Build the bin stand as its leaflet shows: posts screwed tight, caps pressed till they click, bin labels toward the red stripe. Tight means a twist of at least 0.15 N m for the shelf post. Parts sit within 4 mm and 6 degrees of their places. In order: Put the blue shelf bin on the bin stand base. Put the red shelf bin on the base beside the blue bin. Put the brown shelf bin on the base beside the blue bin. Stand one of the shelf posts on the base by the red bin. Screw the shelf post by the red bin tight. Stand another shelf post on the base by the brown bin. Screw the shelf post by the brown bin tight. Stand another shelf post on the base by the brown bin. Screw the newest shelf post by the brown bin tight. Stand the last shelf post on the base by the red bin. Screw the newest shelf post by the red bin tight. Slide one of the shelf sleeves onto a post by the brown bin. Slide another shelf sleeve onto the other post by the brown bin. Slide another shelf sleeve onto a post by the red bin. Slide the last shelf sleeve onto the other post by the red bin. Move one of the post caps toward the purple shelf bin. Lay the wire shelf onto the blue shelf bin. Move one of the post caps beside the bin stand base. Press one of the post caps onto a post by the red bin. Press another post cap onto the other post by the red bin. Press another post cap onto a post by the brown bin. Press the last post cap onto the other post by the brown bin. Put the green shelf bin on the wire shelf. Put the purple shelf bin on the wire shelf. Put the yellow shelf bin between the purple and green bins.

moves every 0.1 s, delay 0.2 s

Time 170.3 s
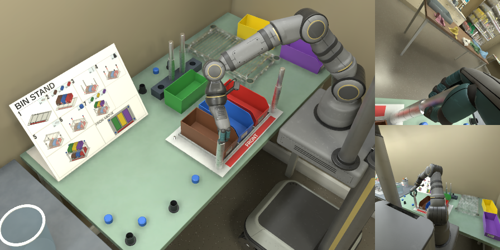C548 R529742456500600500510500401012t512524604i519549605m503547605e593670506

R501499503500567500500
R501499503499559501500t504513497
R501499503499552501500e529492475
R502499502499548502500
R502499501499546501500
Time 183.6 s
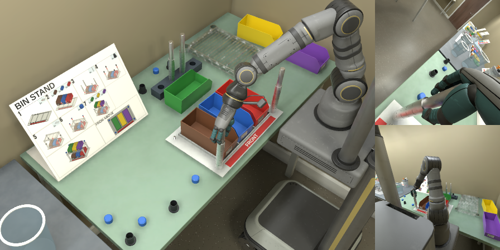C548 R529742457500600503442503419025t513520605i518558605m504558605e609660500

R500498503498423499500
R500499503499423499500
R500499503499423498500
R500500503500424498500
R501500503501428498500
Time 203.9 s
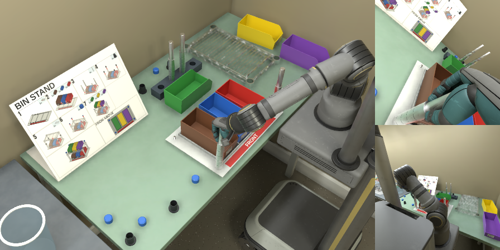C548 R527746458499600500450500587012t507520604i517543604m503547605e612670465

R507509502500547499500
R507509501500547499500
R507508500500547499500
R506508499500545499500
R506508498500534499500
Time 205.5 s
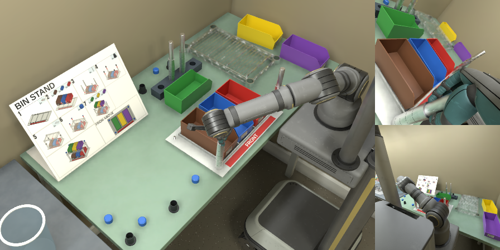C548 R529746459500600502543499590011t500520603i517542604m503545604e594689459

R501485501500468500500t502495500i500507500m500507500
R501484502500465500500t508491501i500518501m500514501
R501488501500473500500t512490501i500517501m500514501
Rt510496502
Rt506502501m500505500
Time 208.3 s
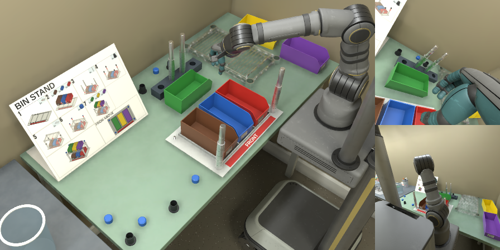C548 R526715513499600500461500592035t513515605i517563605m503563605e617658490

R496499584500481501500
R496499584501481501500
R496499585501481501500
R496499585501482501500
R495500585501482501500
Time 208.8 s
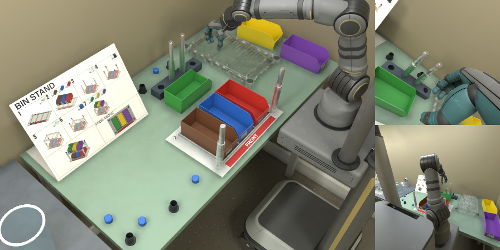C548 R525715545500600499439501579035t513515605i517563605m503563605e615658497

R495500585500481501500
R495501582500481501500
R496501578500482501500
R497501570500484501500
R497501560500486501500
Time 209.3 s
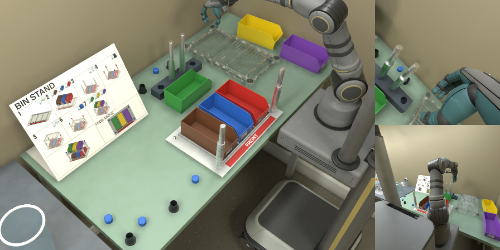C548 R523715577500600500422500562035t513515605i517563605m503563605e602664510

R497501549499489501500
R498501538499491501500
R499501527500494501500
R500500516500496501500
hold
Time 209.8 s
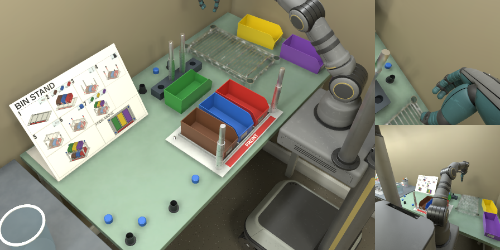C548 R522715600500600500412500547035t513515605i517563605m503563605e595678530

hold
hold
hold
hold
hold
hold
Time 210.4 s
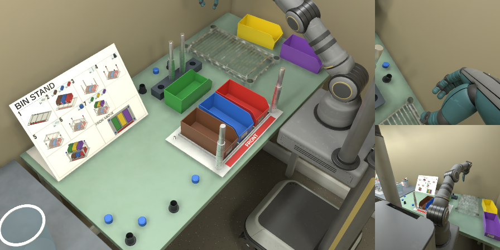C548 R521715604500600500410500544035t513515605i517563605m503563605e594682535

R500500500
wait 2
B500503500
R501500500 B500513500
R500500499 B500527500
B500541500
B501552500
B501560500
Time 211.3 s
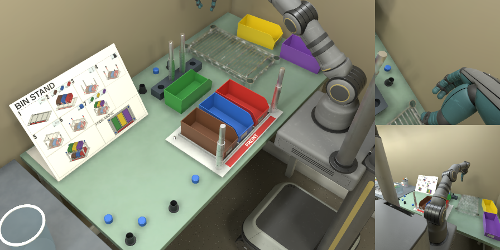C548 R517715599499600499410500544035t513515605i517563605m503563605e591682531

B500564500
B500565500
B500561500
B501554500
B501543499
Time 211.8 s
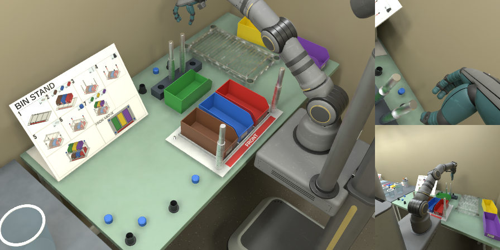C548 R496715575500600500410500544035t513515605i517563605m503563605e571682508

B500530499
B500516500
hold
hold
hold
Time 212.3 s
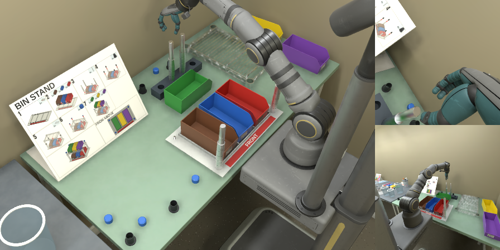C548 R485715563500600500410500544035t513515605i517563605m503563605e558682494

hold
hold
hold
R501506501
R502511501
R502516501
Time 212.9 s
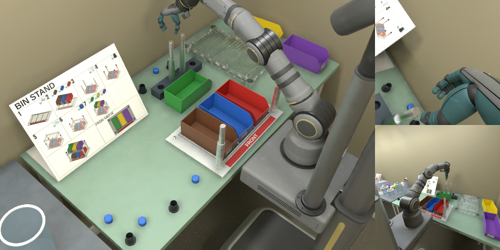C548 R485715563500600500410500544035t513515605i517563605m503563605e558681494

R502516501
R501512500
hold
hold
R500500500500500499500
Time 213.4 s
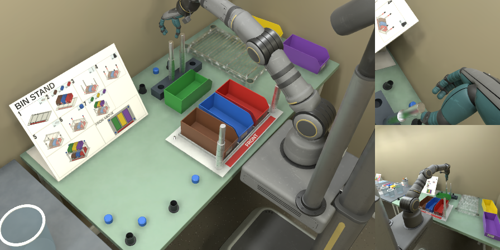C548 R486720563500600500410500544035t513515605i517563605m503563605e558681493

hold
hold
hold
R501518500
R501535500501500501500
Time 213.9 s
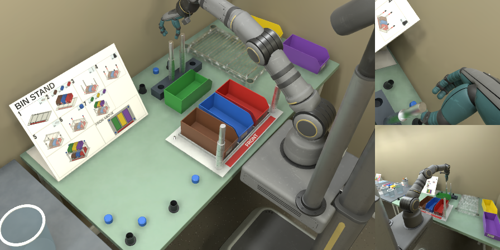C548 R485721563500600500410500544035t513515605i517563605m503563605e558681493

R500549500
R500551500
R501548500500500500500
R501543501
R501532501
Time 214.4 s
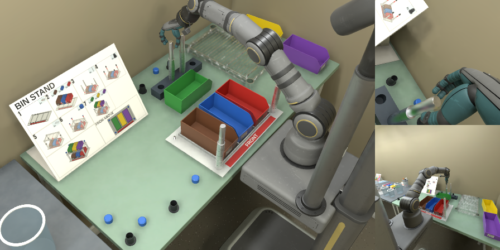C548 R485733563500600500410499544035t513515605i517563605m503563605e557680492

R500520500
R501510500
hold
hold
hold
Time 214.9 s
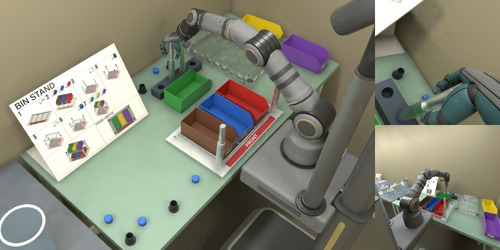C548 R485745563500600500410500544035t513515605i517563605m503563605e556682493

Rt500503500i500498500m500497500
Rt500505500i500496500m500495500
Rm500495500
Rt500505500i500496500m500495500
Rt500504500i500496500m500495500
Rt500505500i500496500m500495500
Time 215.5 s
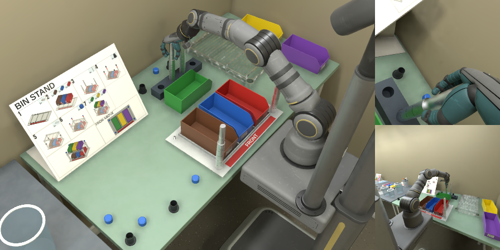C548 R486745563500600500410500544028t513519605i517560605m503559605e556682493

Rt500505500i500496500m500495500
Rt500502500i500496500m500495500
Rt500499500i500496500m500495500
Ri500496500m500495500
Ri500496500m500495500
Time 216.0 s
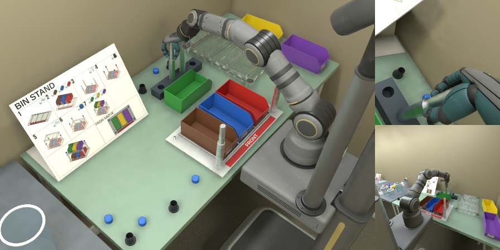C548 R486745563500600500410500544017t513523605i517554605m503552605e556682493

Ri500496500m500494500
Ri500495500m500500499
Rm500501499
Rt500508499i500498499m500498499
Rt501512497i500496498m500495499
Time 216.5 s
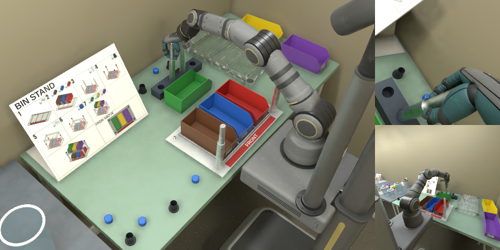C548 R486745563500600500410500544015t513521605i517549606m503546606e556682493

R500499501t500509498i500498498m500496499
R500493501t500509498i500496498
R500485501i500495498m501496498
R500472500
R501460498500499500500
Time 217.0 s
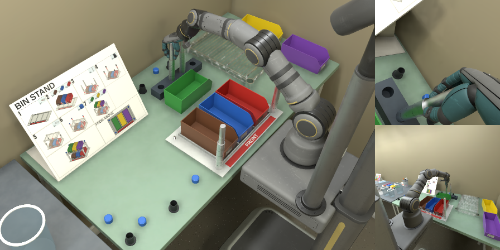C548 R485745563500600500410500544012t513523605i518549605m503547606e556682493

R501449491500494500500
R502443480500488500500t501510497i499494498
R503447463500478500500t501512497i499493498m500495498
R504457449500469500500
R505470438500462500500
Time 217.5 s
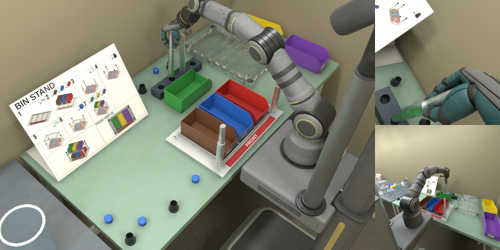C548 R486729560500600500407500538012t513523605i518549605m503547606e559679491

R505480434499459500500e516479482
R505487432499458500500
R505492431499458500500
R505495431499457500500
R505497431499457500500
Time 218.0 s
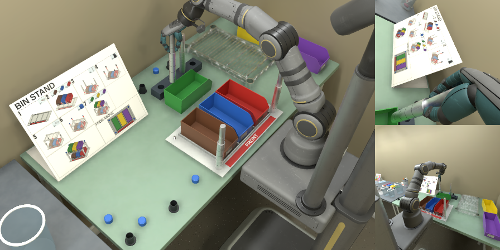C548 R487718537500600501401500489012t513523605i517549605m503546606e565670485

R505499431499457499500
R505502431499458499500
R505506431500458499500
R506512432499459500500
R505523440499463500500
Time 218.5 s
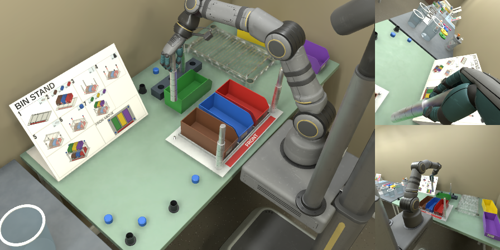C548 R489718510500600500422500438012t513523605i517549605m503546606e568666480

R504535451499470500500
R503544468500480500500
R502546483
R502540493
R501532498
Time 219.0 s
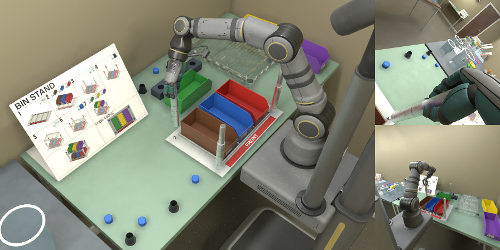C548 R490729490500600500454500411012t513523605i517549605m503546606e567666477

R501520500
Rt500511497m501494497
R501504501
hold
hold
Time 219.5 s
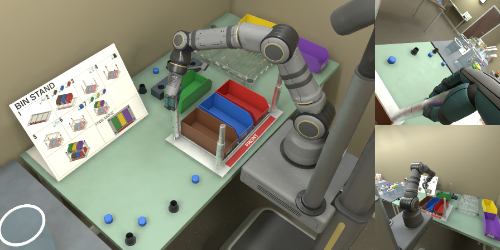C548 R490739489500600500456500410012t513523605i517549605m503546606e564667478

hold
R500499501
R498499501
R496500501
R496501501
R498502500
R499502500
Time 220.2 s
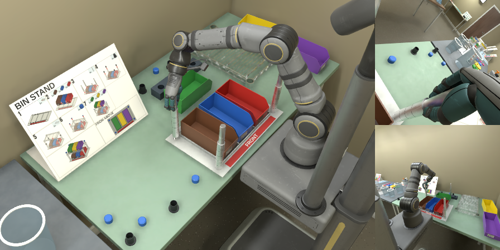C548 R490740489500600500456500410012t513523605i517549605m504546606e564668478

R500502500
R500502501
R500503501
R501503501
R501504500
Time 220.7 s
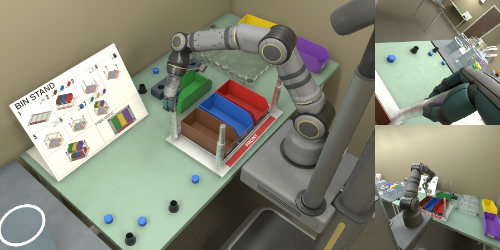C548 R489741489500600500456500410012t513523605i517549605m504546606e563668479

R502504500
R502504499
R503504500
R503503500
R502502500
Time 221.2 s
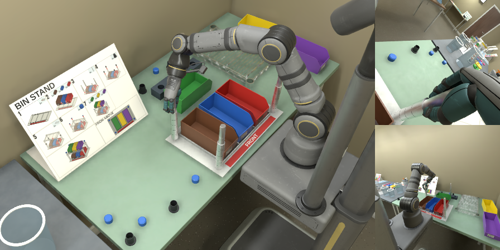C548 R489743489500600500456500410012t513523605i517549605m504546606e563669479

hold
hold
R501500501499507499500
R500499501499516499500t500513496i500492497m500493496
R500499501499534499500t500514496
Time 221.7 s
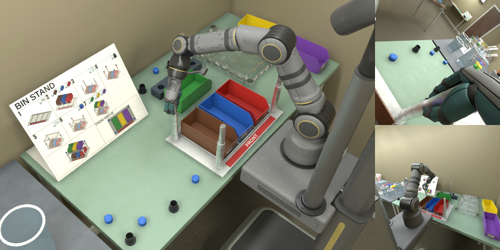C548 R490744488500600500456500410012t513523605i517549605m504546606e563668479

R500499501500551500500
R500499502500563500500t501514496
R500499502500568500500
R501499502500565500500t502514496
R501499503501560500500
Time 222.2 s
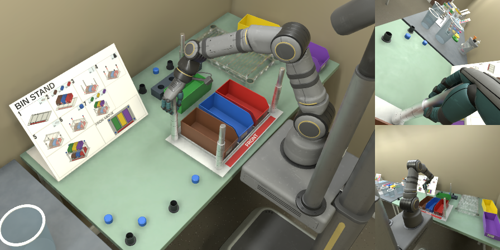C548 R489744488501600500416501446011t512523605i518548605m503546605e570663474

R501499502501554500500
R501499502501548501500
R501499501500544501500
R501499501500541502500e499500476
R501499501500543501500
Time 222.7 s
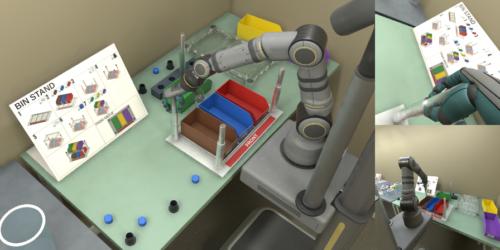C548 R490744489502600500402502520011t512524604i518549605m503546605e579658464

R501499501501549500500
R501499502502556500500t502512497i499491497m501492496
R501498502503563500500
R501498502503568500500
R502498502503571500500
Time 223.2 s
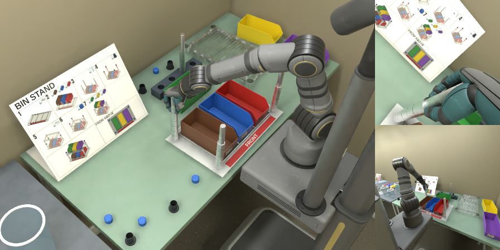C548 R490744489501600498433503574011t512524604i518549605m503547605e576659454

R502498501502573500500
R502498500502573499500
R502499500501573499500
R502499499500572499500t503514496
R502499499500572499500
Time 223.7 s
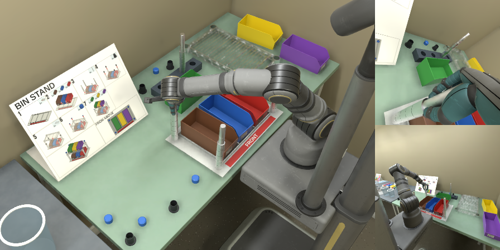C548 R490744490500600499522501598011t512523605i518548605m503545605e560670441

R501499499500572499500
R501499499500568499500
R501499499500549499500
hold
R501498500499511499500
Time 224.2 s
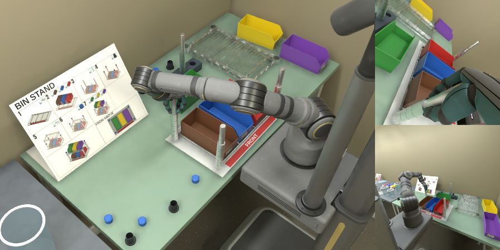C548 R491744489499600500592501539011t513524605i518549605m503546605e542687447

hold
hold
hold
R499495501500494500500t501510498i499494498m501495498
R499491501500487500500t500503499i500498499m500499499
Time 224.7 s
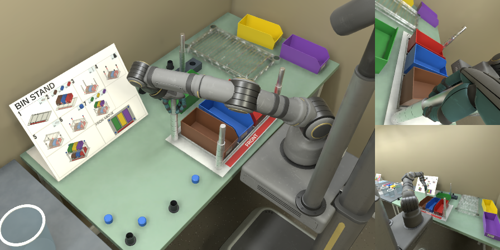C548 R491744489500600500597500524011t513523605i518549605m503545605e539691452

R499491501500476500500t500499500i500501500m500501500
R499492501500465500500t500498500i500501500m500501499
R500496501500451500500t500497500i500501499m500501499
R500497501500440500500t500497500i500501499m500501499
R500498501500432500500t500494500i500506500m500507500
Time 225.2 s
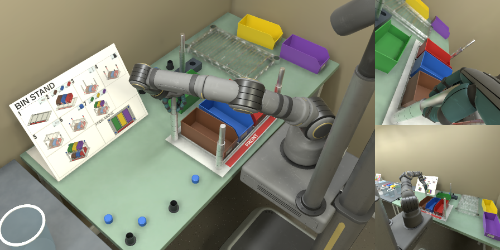C548 R490742489500600500588500548015t513522605i518552606m503548605e541688449

R500499501500428500500t500497500i499508500m500511500
R500500500500426500500t499500500i499506500m501510500
R500500500501425500500i499502500m500505500
R501501499501425500500
R501501499500426500500i500499500m500499500
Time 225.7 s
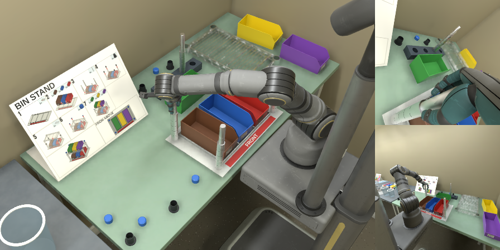C548 R490741490500600499517501599028t513519605i518559605m503559605e558672441

R501501498500429500500t500501500
R501501498499432500500
R501500499499439501500
R500499501500446501500
R500497502500452502500
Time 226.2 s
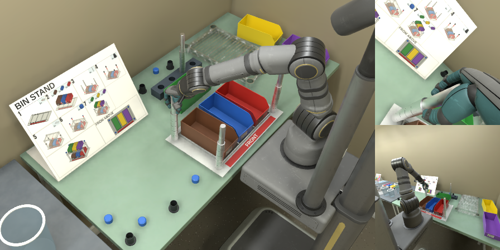C548 R490742489502600499429502570026t513520605i518558605m503558605e576659452

R500497503500455502500e506499524
R500498502500455502500
R499498502499453502500
R498498501499449502500
R498498500498441502500e479511528
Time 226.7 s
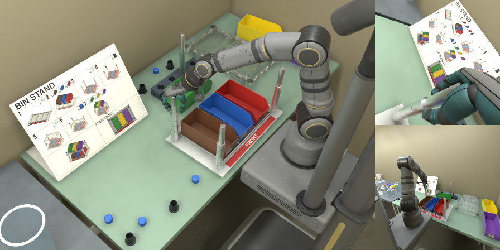C548 R491742489502600500401502514025t513520605i518558605m503558605e581658463

R498498500498434502500
R499498500498429501500
R499498501498427501500
R500499501498426500500
R501499502498427500500
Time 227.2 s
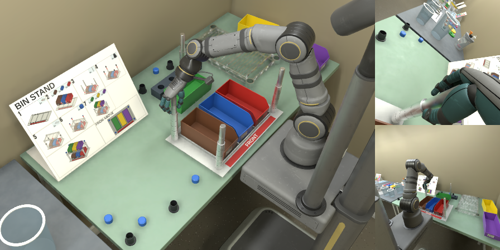C548 R490742489501600501422501437025t513520605i518558605m503558605e573662473

R502500501498427500500
R502500502499427500500
R502500502499427499500
R501500502499436499500
R501500501499456499500
